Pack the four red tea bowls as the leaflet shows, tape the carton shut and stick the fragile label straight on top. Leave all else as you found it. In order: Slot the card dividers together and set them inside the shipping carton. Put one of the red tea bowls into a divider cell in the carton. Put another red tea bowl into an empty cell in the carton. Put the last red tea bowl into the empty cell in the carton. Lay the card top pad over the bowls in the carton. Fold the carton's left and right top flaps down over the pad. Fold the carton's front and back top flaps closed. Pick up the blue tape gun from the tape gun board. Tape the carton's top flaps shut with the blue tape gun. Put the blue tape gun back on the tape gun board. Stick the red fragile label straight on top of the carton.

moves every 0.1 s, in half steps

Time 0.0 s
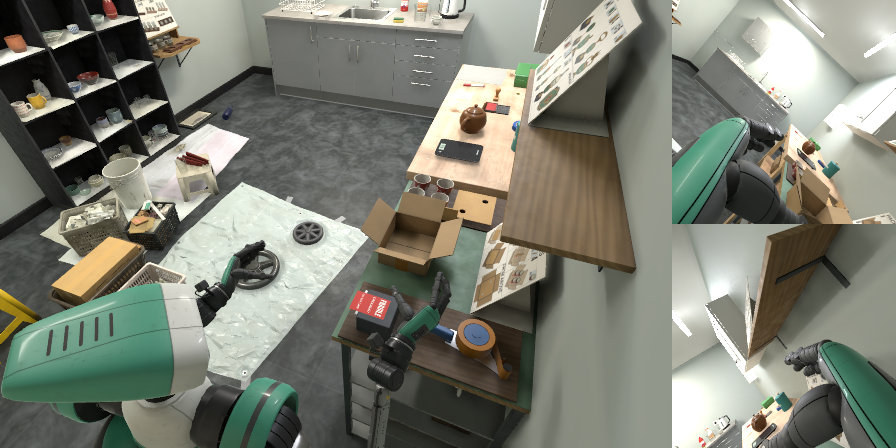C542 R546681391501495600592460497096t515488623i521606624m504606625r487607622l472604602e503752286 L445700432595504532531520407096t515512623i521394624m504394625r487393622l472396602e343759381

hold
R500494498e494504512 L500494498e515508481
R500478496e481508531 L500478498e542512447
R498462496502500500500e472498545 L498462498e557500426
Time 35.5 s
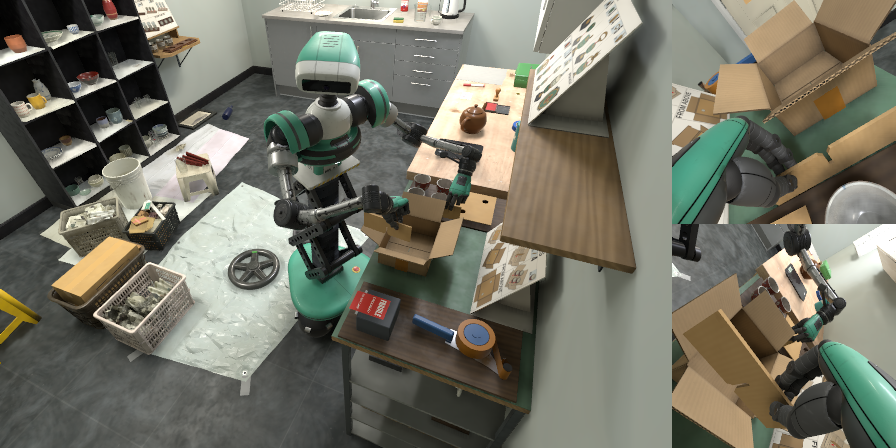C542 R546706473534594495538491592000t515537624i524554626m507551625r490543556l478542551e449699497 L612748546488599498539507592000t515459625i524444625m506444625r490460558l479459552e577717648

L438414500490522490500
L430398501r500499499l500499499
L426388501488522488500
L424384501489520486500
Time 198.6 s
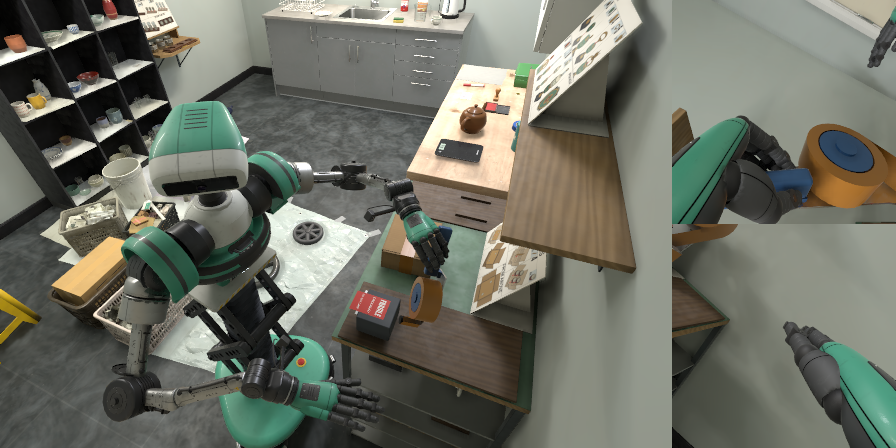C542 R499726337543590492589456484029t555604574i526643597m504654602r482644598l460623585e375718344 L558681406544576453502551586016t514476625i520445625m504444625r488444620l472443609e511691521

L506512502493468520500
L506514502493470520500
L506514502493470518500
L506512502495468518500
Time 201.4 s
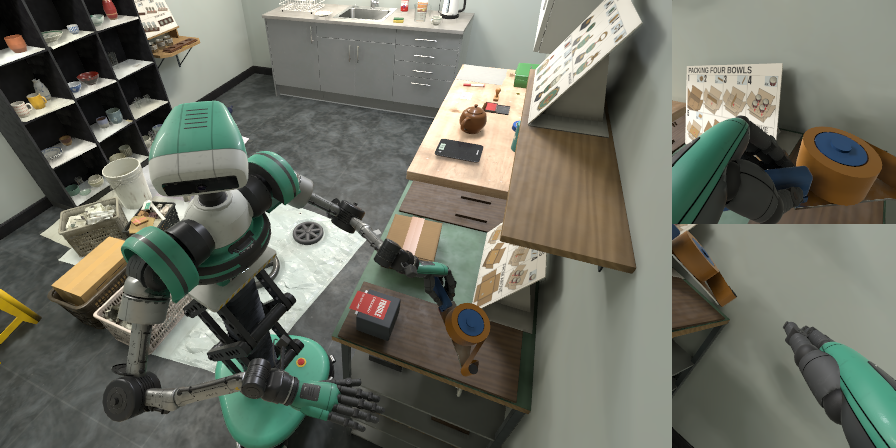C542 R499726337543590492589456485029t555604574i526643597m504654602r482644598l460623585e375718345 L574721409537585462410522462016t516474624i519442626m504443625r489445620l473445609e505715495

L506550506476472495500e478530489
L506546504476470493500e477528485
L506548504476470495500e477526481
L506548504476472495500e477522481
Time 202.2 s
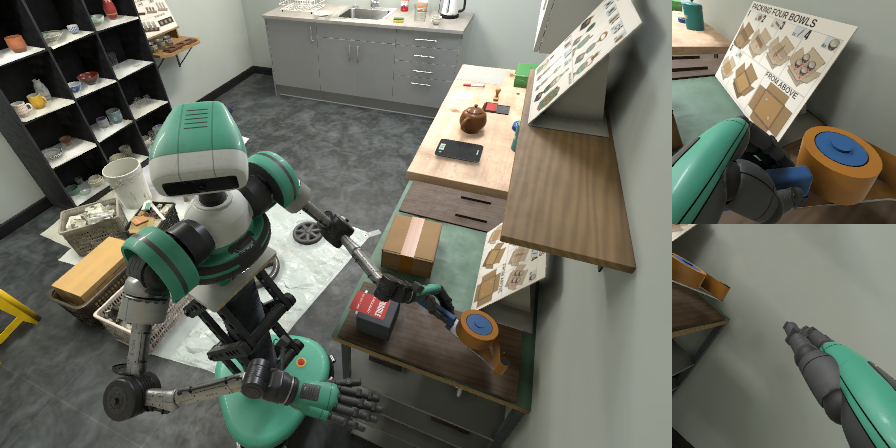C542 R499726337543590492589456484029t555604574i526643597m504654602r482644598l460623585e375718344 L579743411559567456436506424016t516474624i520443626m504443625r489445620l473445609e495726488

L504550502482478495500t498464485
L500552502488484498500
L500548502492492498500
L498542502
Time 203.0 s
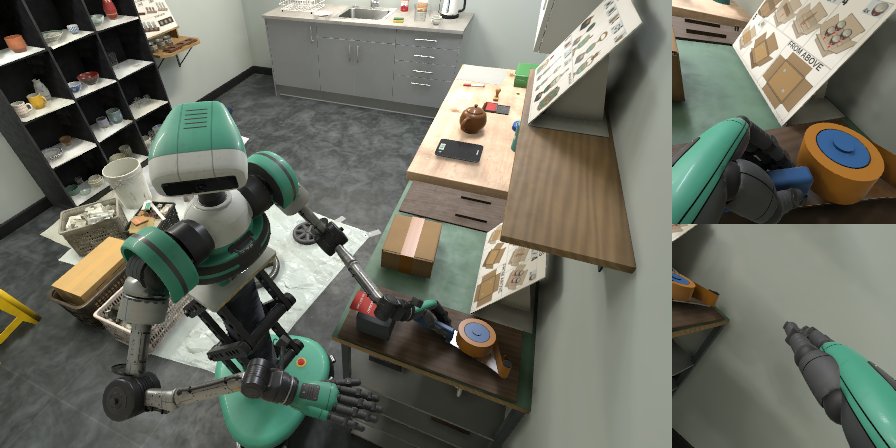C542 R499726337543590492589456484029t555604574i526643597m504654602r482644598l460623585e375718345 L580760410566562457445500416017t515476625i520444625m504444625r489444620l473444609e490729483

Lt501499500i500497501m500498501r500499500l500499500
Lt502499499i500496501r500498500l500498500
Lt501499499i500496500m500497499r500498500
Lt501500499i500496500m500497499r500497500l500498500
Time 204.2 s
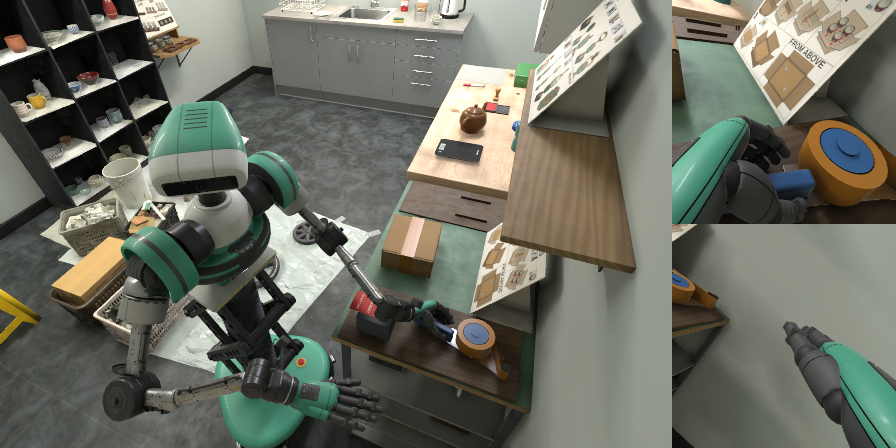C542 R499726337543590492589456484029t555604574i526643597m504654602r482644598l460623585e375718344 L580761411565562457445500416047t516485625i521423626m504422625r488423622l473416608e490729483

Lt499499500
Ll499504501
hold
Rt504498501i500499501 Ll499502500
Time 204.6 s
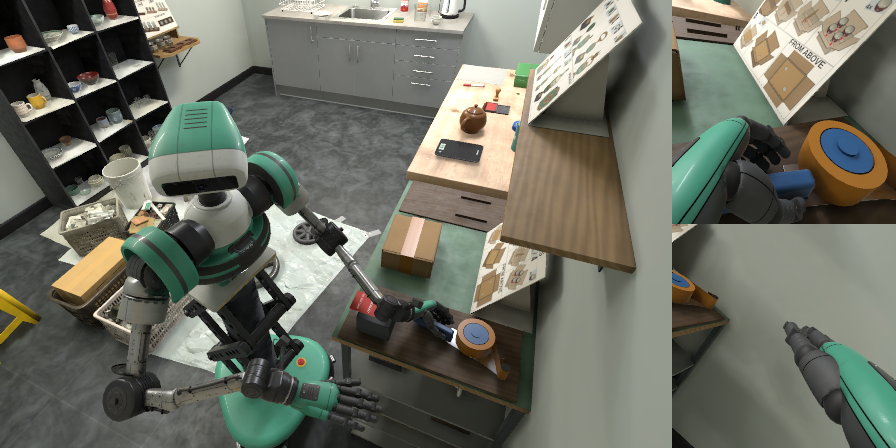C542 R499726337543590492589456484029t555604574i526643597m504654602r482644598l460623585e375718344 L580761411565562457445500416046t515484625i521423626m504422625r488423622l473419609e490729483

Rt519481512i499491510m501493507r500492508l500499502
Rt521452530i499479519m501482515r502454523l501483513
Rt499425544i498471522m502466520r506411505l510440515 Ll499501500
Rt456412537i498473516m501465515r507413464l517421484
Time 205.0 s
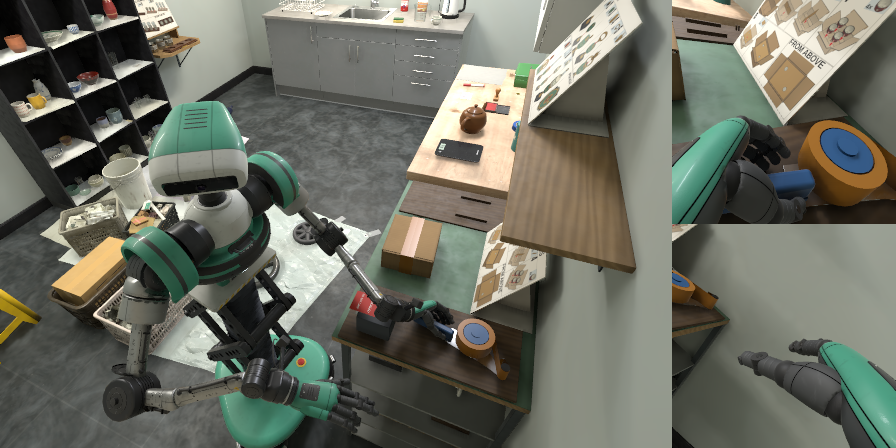C542 R499726337543590492589456485063t570543613i525618619m506625621r487569614l467577604e375718344 L580761411565562457445500416046t515484625i521423626m504422625r488423622l473421609e490729483

Rt446432520m501477508r505449449l514443461
Rt460462503m500487502l511481464
Rt484483497r500498490l505499484 Ll499500500
Rt490493498r500500495l502500494
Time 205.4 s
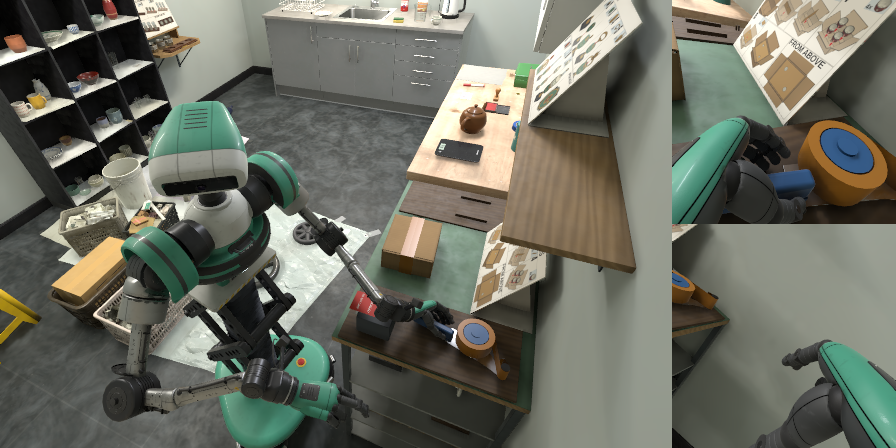C542 R499726337543590492589456485096t521490624i523602625m506607625r490540569l479539562e375718344 L580761411565562457445500416046t515484625i521423626m504422625r488423622l473421609e490729483

R484504509506492502500t493503500i500497500m500494500l500500497 L498478500e508494502
R457512524516476505500i500497500 L498440500e516490505
R437514534524466501500t499508501i500493500m500491500 L498416502504504498500e518488511
R427508535528464495500t500506500i501495498m500490500 L494420506512512500500e519486517
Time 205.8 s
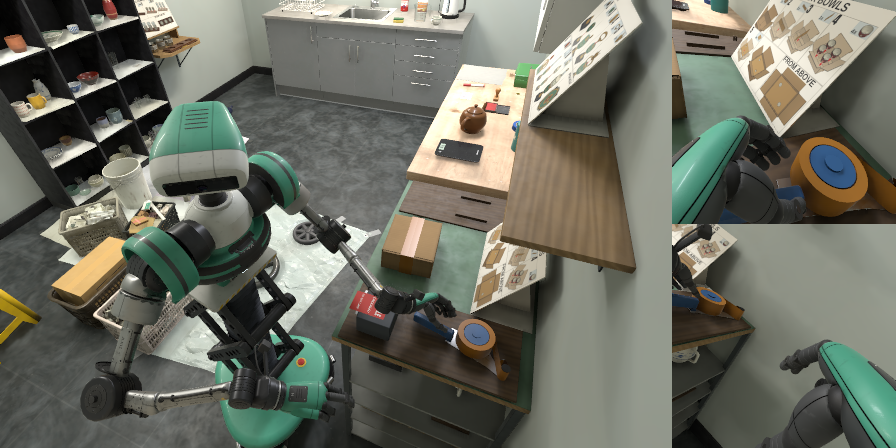C542 R490728343542590511591458495085t515496625i523594627m506598625r490540566l478539560e366712342 L580749411565563457443502418046t515484625i521423626m504422625r488423622l472421609e492728485

R427504531530466487500t500510500m500488500e426462503 L492434510520522503500l500499500
R431502524531470479500t500511500i500494499m500488500e437496526 L492448512528530503500
R436494510527478471500t500512500i500489500m500488500e448536552 L492458514534534505500
R438480494525488463500t500511500i500487500m500488500e461564575 L489464516536536505500
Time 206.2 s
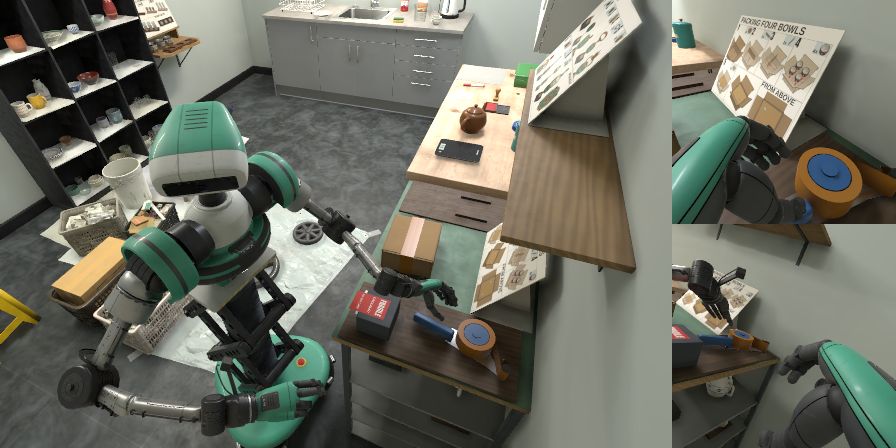C542 R476727347553577536582443502058t515510625i524583625m506582625r490540566l478539560e352710347 L578739414553574459427516434046t515484625i521423626m504422625r488423622l472420609e497725492

R439464480521496461500t500511500i500488500m500488500 L487466516538540505500
R443454468517502461500t500510500i500488500m500488500 L487466516540542505500
R459460471511506470500t500509500i500490500m500495500 L488468514540542505500
R481480485506504486500t500508500i500495500m500495500 L488472514538542505500
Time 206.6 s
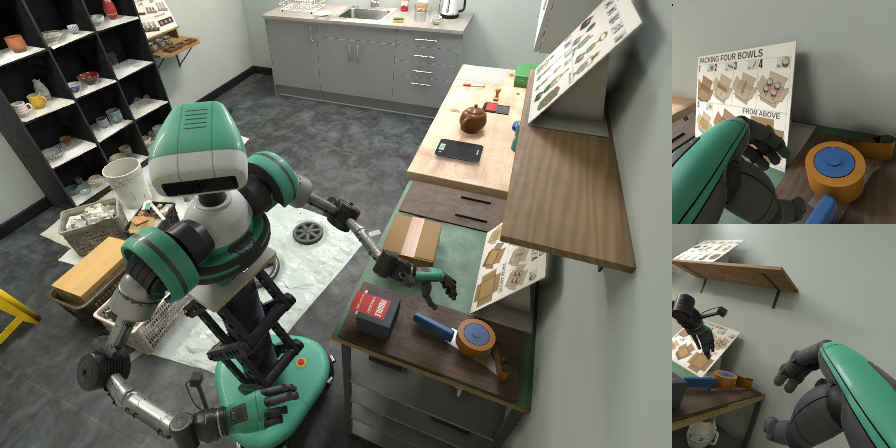C542 R467718341570558541566425493033t515522625i524569625m506570625r490540566l478539560e347722363 L575733417539587469410528466046t515484625i521423626m504422625r488423622l472420609e502719501

Rt500503500i500497500 L488474514534542503500
R498500500i500499500m500499500 L488478514532544501500
Rt500504499i500497499m500498499r500500499l501500499 L487482516528544501500e514462545
Rt500502500i500499500m500499500r500501500l501500500 L485484515526546499500
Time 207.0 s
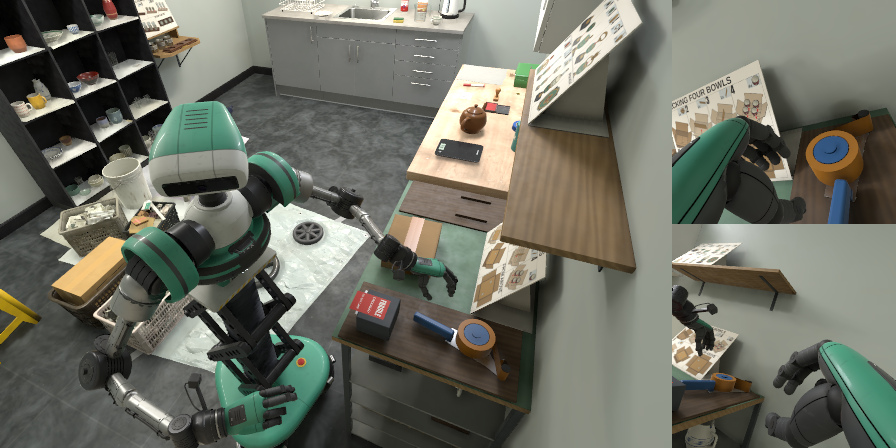C542 R466718341570558541566425493026t515526624i524566625m506567625r490540566l479539559e347723364 L572728420530593479405531503046t515484625i521423626m504422625r488423622l472420609e505711510

Rt500503500i500499500m500498500 L485486515522548499500t500503500i500497500m500497500r500496500l500497500
Rt500507498i499497499m500497499r500500498l500500498 L487490516520550499500
Rt500499500i500501500m500501500r499500500l500499500 L487492516516550497500t500505500i500495500m500496500r500495500l500496500
Rt500498501r500500501l500500501 L487496516512550496500t500505500i500495500m500496500r500496500l501497500
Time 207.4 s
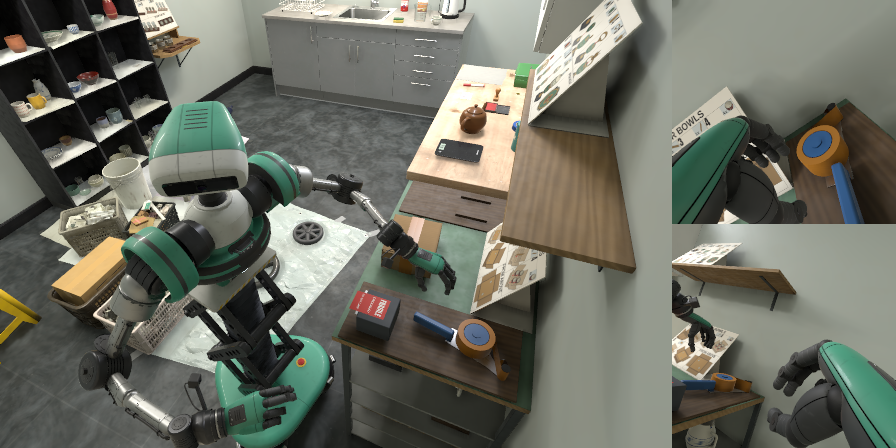C542 R466718341570558541566425493023t515529624i523566625m506566625r490540565l479539559e347723364 L569727423525595483414530542054t515488625i521418626m504419625r488418622l472416609e506704520

Rt500496501r500500501 L485498515510552498500m500496500r500496500l500496500
L487500516510554498500t500506500i500495500m500494500r500495500l501497500
L489502516506556496500r500496500l500496500
L489506516502556498500t500507500i500494500m500494500r500494500l500495499
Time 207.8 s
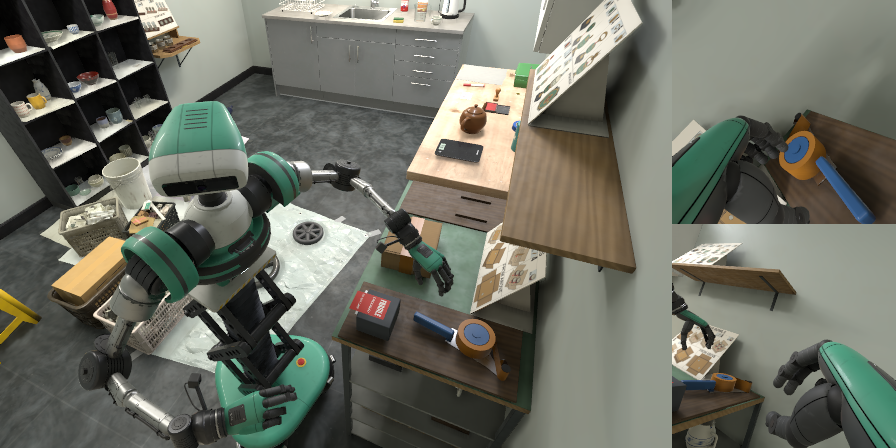C542 R466718341570558541566425493026t515526624i524567625m506568625r490540566l479539560e347723364 L567727426520596480439528574067t515494625i521413626m504412625r488412622l473410609e504696529

L489508516502556498500i500495500r500495500l500495499
L489508516500556498500t500507500i500493500m500493500r500493500l500494498
L489508516498556498500r500494500
L491508516498556498500t500506500i500494500m500493500r500493500l499494497
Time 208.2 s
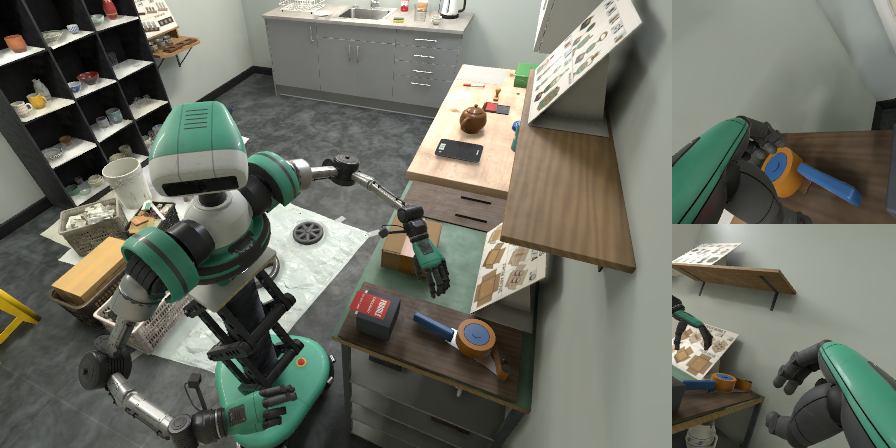C542 R466718341570558541566425493026t515526624i524567625m506568625r490540566l479539560e347723364 L564729429512596474474528592082t514502625i521405626m504405625r488404622l473404606e504692532

L489510516500558498500t501505500i500495500m500494500r500495500l499495498
L490510514500560498500t501506499i500494499m500494500r500494500l500495498
L490508514500558498500t500505499i500495499m500495500r500495500l500496498
L490510514500558498500t500506499i500494499m500494500r500494500l500496498
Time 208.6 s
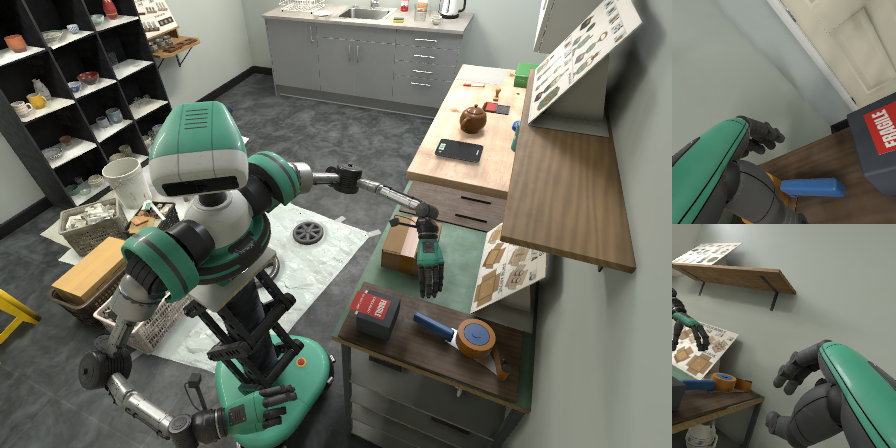C542 R466718341570558541566425493026t515526624i524567625m506568625r490540566l479539560e347723364 L562731432502596471516528595096t515509624i521397625m504397625r488396622l472398604e506697526

L490508512500546500500
hold
L496502502502506500500
hold
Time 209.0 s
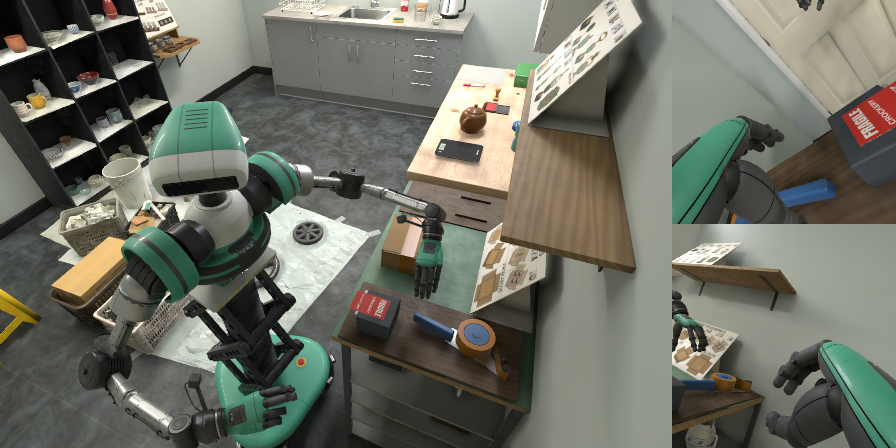C542 R466718341570558541566425493026t515526624i524567625m506568625r490540566l479539560e347723364 L561732433497596472530528591096t515512623i521396625m504394625r487393622l472396602e508699520

hold
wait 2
R500496498 L500498500
R500494498 L502496500
hold
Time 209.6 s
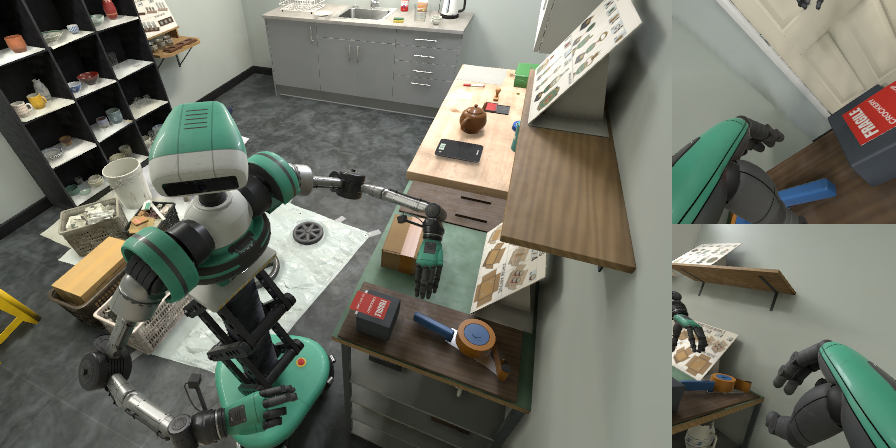C542 R467718341570558541566425493026t515526624i524567625m506568625r490540566l479539560e348723364 L562732433497596472530528591096t515512623i521396625m504394625r487393622l472396602e509698520

hold
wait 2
B499504501
B497510502
B494515504
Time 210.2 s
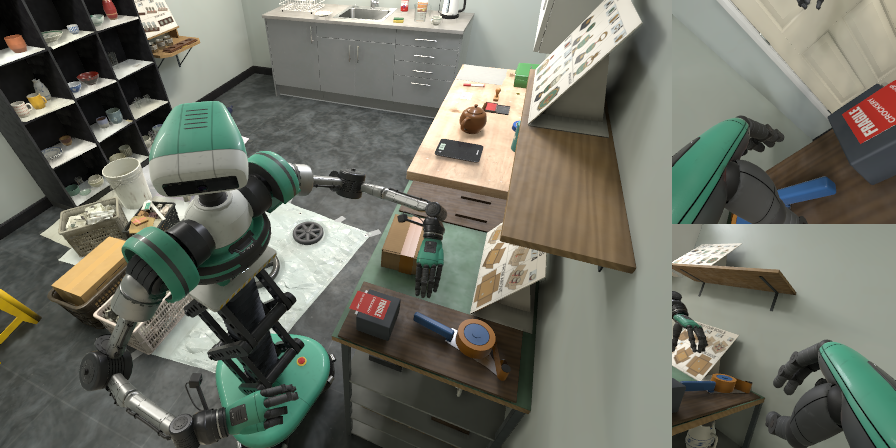C542 R467718342570558542566425492026t515526624i524567625m506568625r490540566l479539560e349723365 L562732434497596472530527591096t515512623i521396625m504394625r487393622l472396602e509698522

B492520505
B491526506
B489531507
B487536507
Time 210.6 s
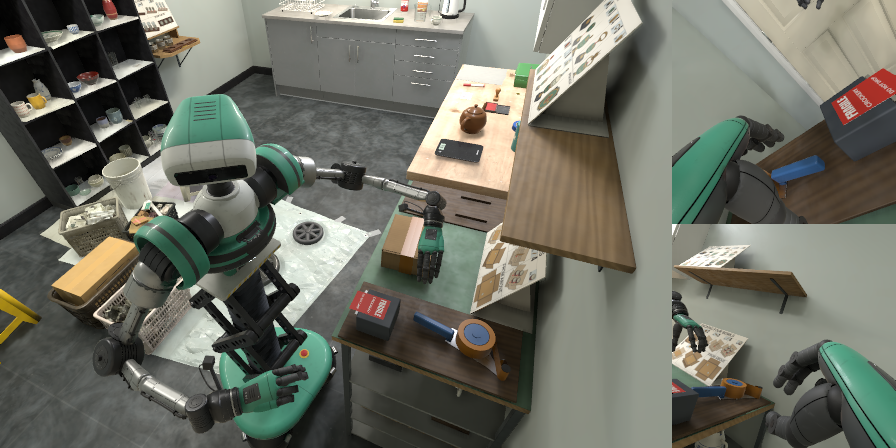C542 R474717354569558543566425494026t515526624i524567625m506568625r490540566l479539560e353723374 L566732449498596472528528592096t515512623i521396625m504394625r487393622l472396602e510698535

B484542506
B483548504
B482553503
B482555505
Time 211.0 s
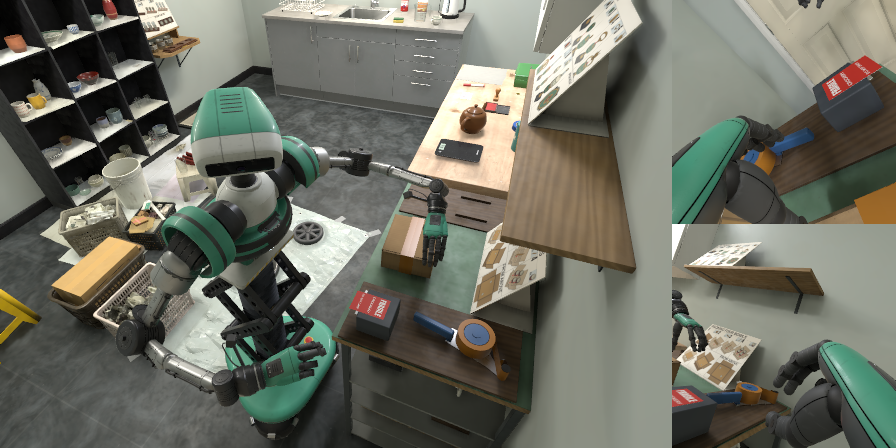C542 R482718371567559545567426496026t515526624i524567625m506568625r490540566l479539560e354722396 L573733469497596474523526594096t515512623i521396625m504394625r488393622l472396602e508696563

L463488521 B482552511
R473502521 L444478498492510492500 B482549514
R458514510506500498500 L417456475493522484500e543520425 B482547514
R448512512 L393448468495530480500 B482545514
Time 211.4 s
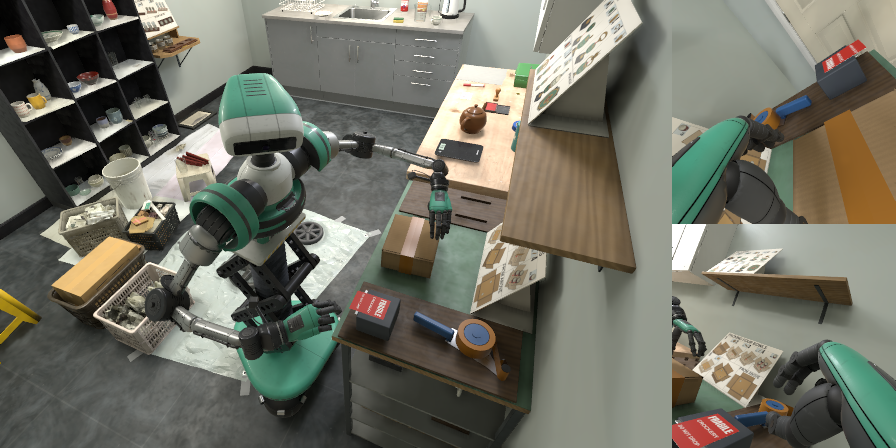C542 R492716399567557547565424499026t515526624i524567625m506568625r490540566l479539560e360723421 L582735500496596471513530595096t515512623i521396625m504394625r488393622l472396602e508695593

R447524516506500504500 L395454480499530480500 B483544513
R449528514 L410462501503526480500 B483544512
R451518514 L419468515505524480500 B484543511
R451508516500502504500 L417476521 B486540511
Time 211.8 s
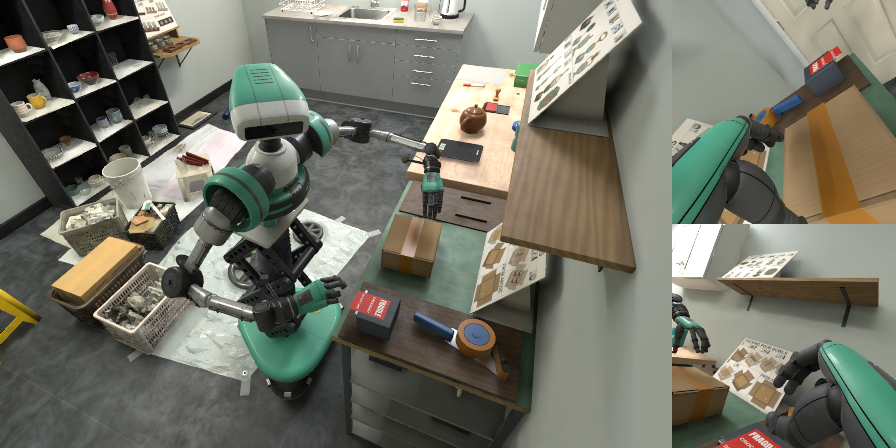C542 R496718422565557550566425500026t515526624i524567625m506568625r490540566l479539560e364724441 L581731523500595470517530594096t515512623i521396625m504394625r488393622l472396602e507693618

R449504516 L411482523506522486500 B487536510
R450506512500500502500 L409490523510522486500 B488532508
R450506510 L409492523 B490527506
R452506510 L413494525510520488500 B492523505
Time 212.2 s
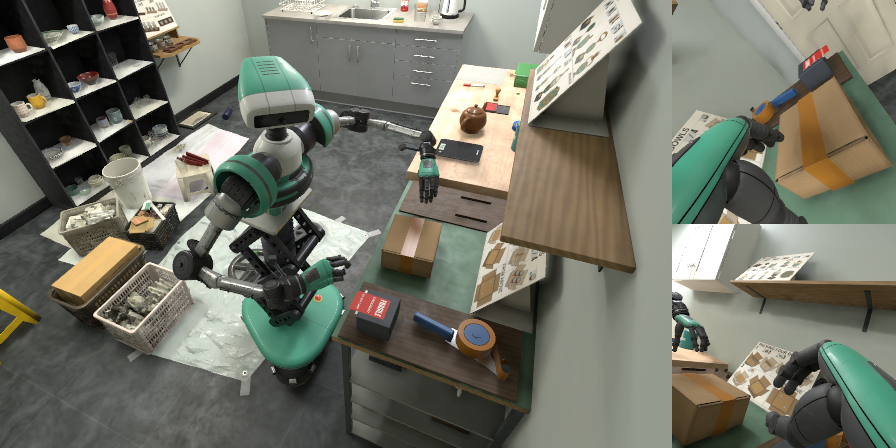C542 R499717439564557552566425502026t515526624i524567625m506568625r490540566l479539560e367724456 L581730543502595470516529594096t515512623i521396625m504394625r488393622l472396602e505691637

R454506510498500502500 L415496525 B494518504
R454504510 L415496525512518488500 B496512503
L415496525 B498506502
R454506506 L413494523e548530438
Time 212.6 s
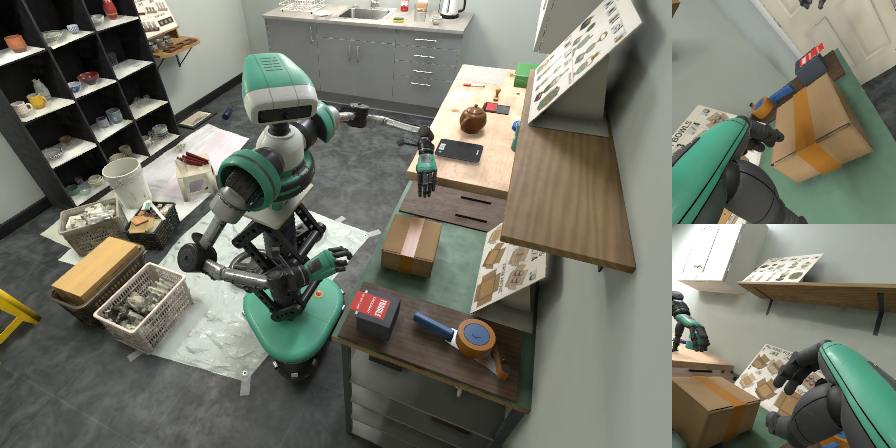C542 R500717446563558552566425503026t515526624i524567625m506568625r490540566l479539560e368723462 L581731551502596471515528595096t515512623i521396625m504394625r488393622l472396602e504690644

L415494523
R456506510
L423492529
R457504514 L423490531
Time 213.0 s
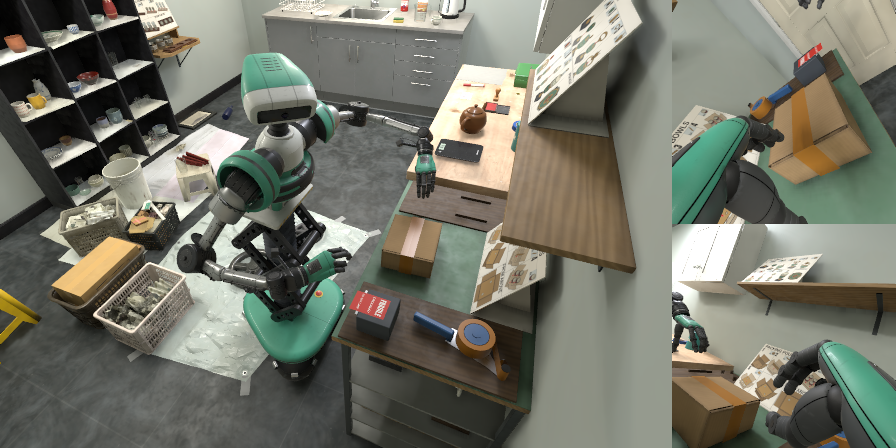C542 R500717446563558552566425503026t515526624i524567625m506568625r490540566l479539560e368723462 L580731551502596472516528595096t515512623i521396625m504394625r488393622l472396602e504689645

L421490531510518488500
hold
R456506508
hold
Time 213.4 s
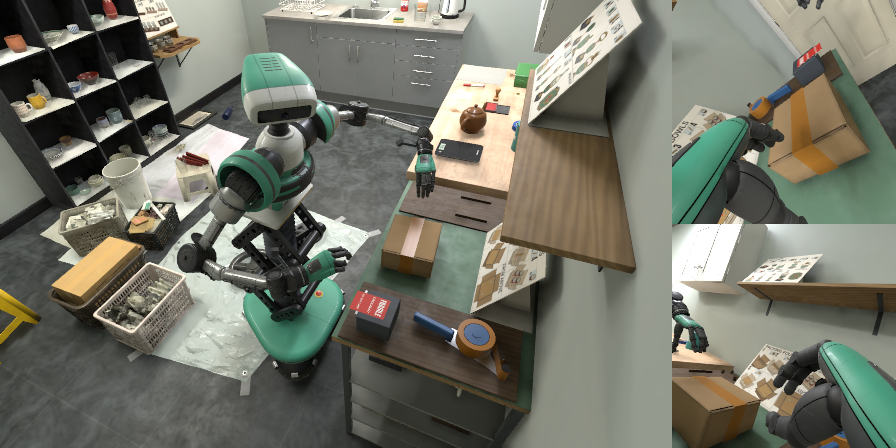C542 R500717446563558552566425503026t515526624i524567625m506568625r490540566l479539560e368723462 L580731551501596472516527595096t515512623i521396625m504394625r488393622l472396602e504689645

R459506515e566506436 L427480527508518486500e552528438
R459504515 Lt507496502i500495498m500499500
Lt535475501i501489495m500491499r500496498
Lt556445488i504473485m500478495r498485494l497496497
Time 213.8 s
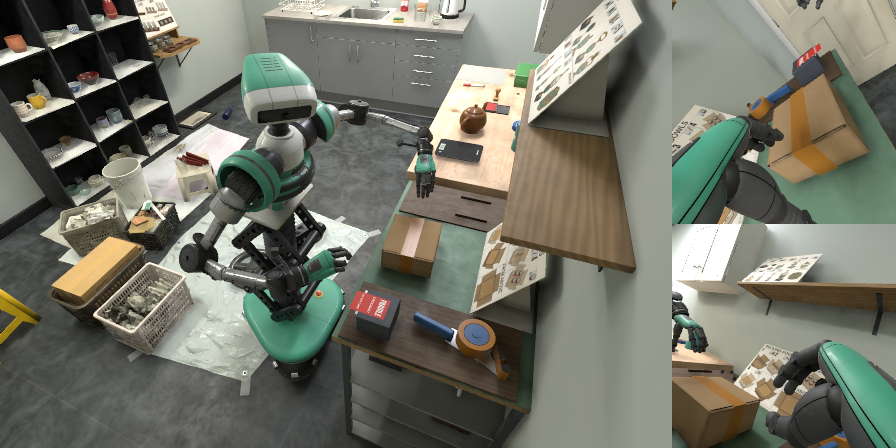C542 R500717446563558552566425503026t515526624i524567625m506568625r490540566l479539560e369725463 L580731551501596472516527595096t529505625i521393624m504391625r487392622l472396602e504688645

L427478527t549420468i505465475m500462483r497478489l494491494
Lt511415454i504473478m501466480r496475485l490485487
Lt484439463i503485485m501480484r497477482l491484485
Lt479469482i501494493m500492492r498486487l494490489
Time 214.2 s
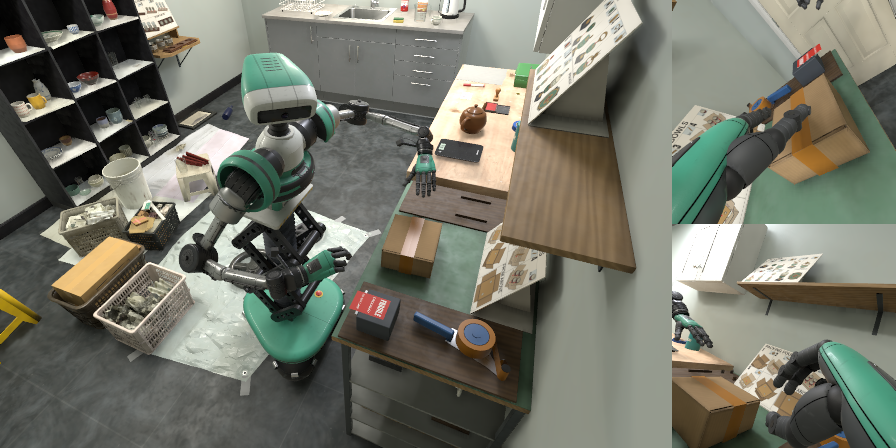C542 R500717446563558552566425503026t515526624i524567625m506568625r490540566l479539560e369725463 L580731551501596472516527595038t570408581i526360601m505350605r483361604l463383592e504688645

Lt488489493
Lt493496499l499498497
R462528503 Li500499499
R467560485502498502500 Li500499499
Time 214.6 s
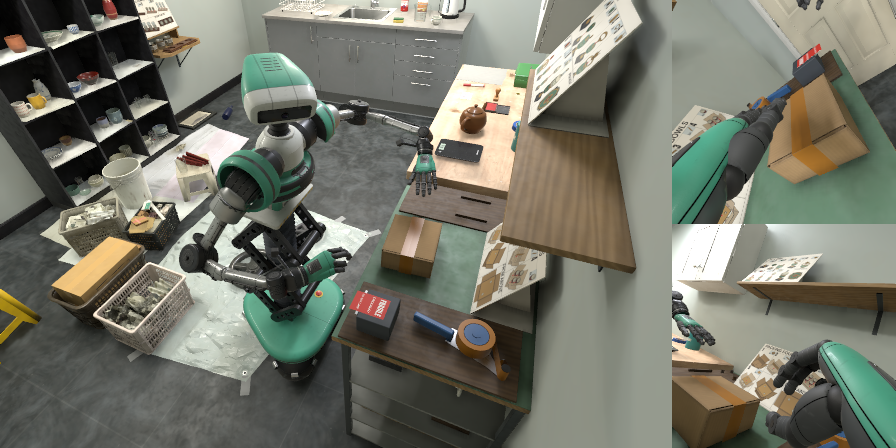C542 R500719445563558552566425503026t515526624i524567625m506568625r490540566l479539560e369725463 L579731551501596472516527595029t556397575i526359601m504347602r483356598l460377585e504688645

R471582479504498508500 Lt499499499i500499498
R470594487507498514500 Li501498497
R466578501507498514500
R461546517
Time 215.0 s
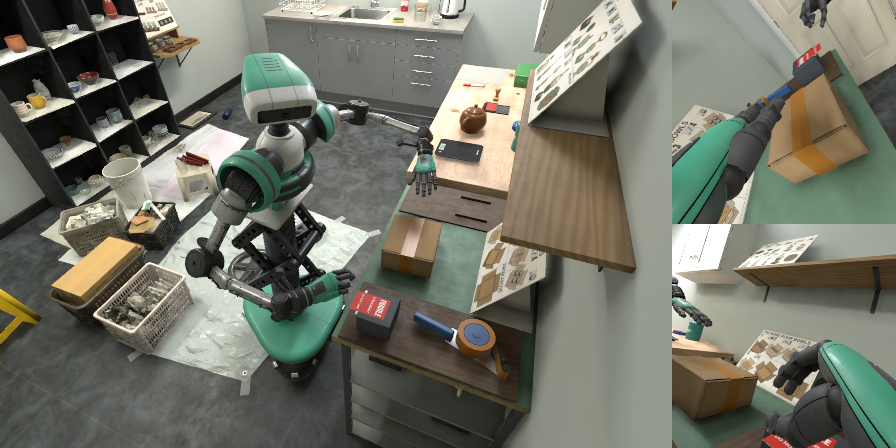C542 R502733437560559554570428501026t515526624i524567625m506568625r490540566l479539560e374727461 L580731551501596472516527595029t555396574i527357598m504347602r483356598l460377585e504688645

hold
hold
hold
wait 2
R459520533
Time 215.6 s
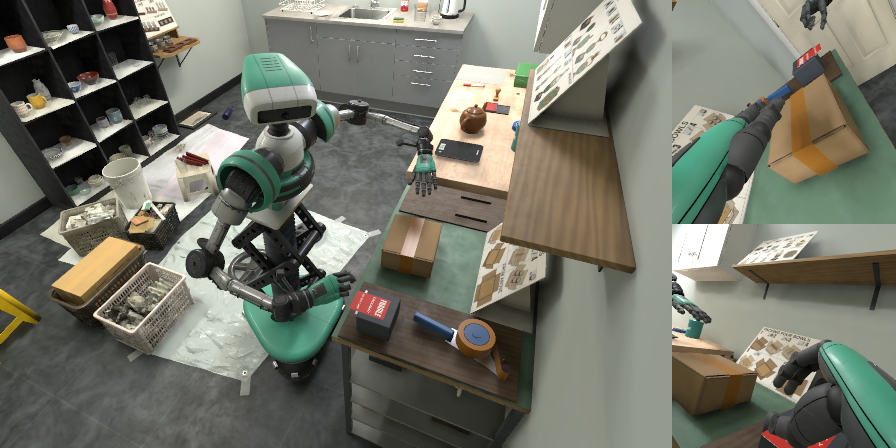C542 R502734437560560554570429501026t515526624i524567625m506568625r490540566l479539560e374727460 L580731551501596472516527595029t555396574i527357597m504347602r483356598l460377585e504688645

R459522535
hold
hold
R457518530
R457522532504498502500t500501500
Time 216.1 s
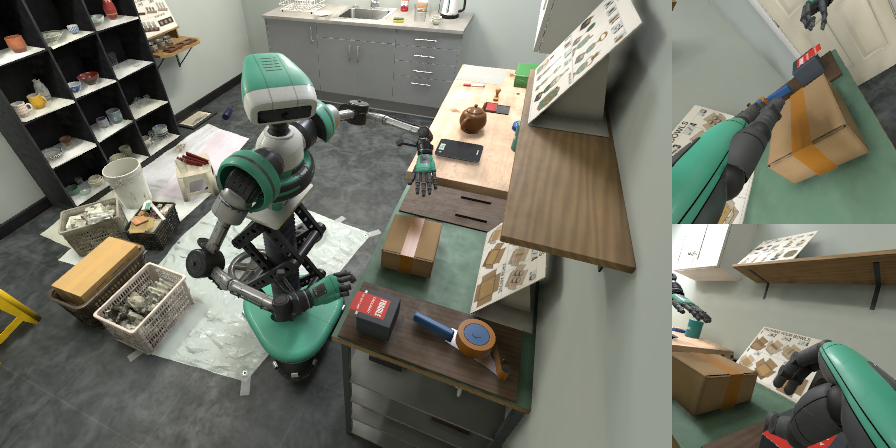C542 R502734437560560553570429501026t515526624i524567625m506568625r490540566l479539560e374727461 L580731551501596472516527595029t555396574i527357597m504347602r483356598l460377585e504688645

R463542537510500492500i500499500m500499500
R467558533517506479500t500501500m500498500e586544503
R471560525517508471500t500505499r500500499l500500499
R475558525515508471500t500501500i500499500r499500500l500499500
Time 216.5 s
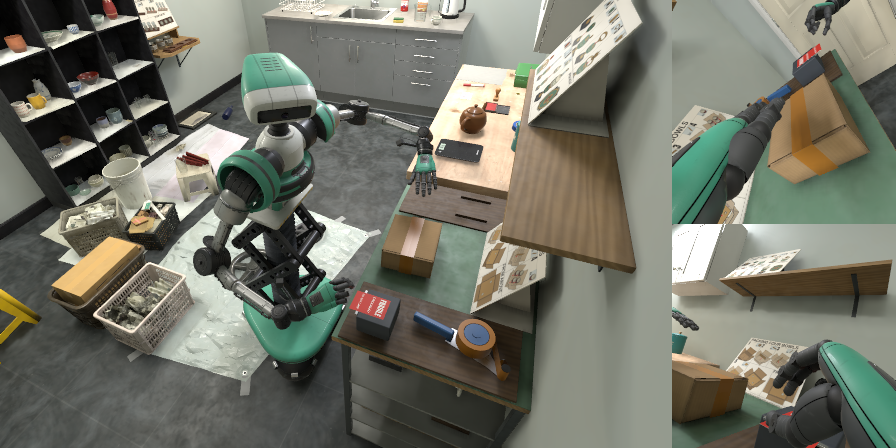C542 R502741435572546552558419491023t515528624i524566625m506566625r490540566l479539560e378733469 L580731551501596472516527595029t555396574i527357597m504347602r483356598l460377585e504688645

R483548521513508472500t500503500i500499500m500499500r500500499l500500499
R489536520509506476500t500499500i500499500r500500501l501500500
R499518518505502482500t500503500i500499500m500498500r501500500
R505504516500500490500t500499500i500499500m500499500l500500501
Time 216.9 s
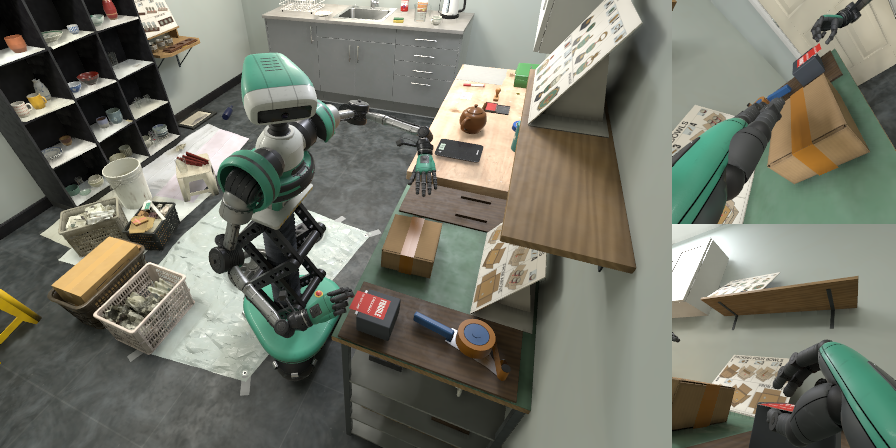C542 R504749434582530550543412481020t515530624i524565625m506565625r490540566l479539559e387739476 L580731551501596472516527595029t555396574i527357597m504347602r483356598l460377585e504688645

R509494514t500503500m500499500l499500500
R509488516496496496500t500499500r499500500l500500501
R501484522l501500500
Rm500501500
